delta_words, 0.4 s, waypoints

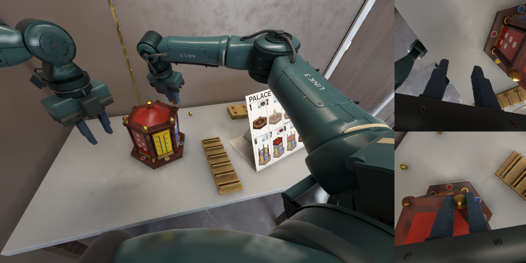R -90 304 516, 15 94 31, 91 -1 -42, 19. L -250 269 283, -1 100 -1, 50 1 86, 34. Base. Head -28 43. Camera 528, 0 68 74, 100 0 0

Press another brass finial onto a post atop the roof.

R left 1 down 7 near 1 tipaway 0 close 17 L right 0 B500500500 E500500
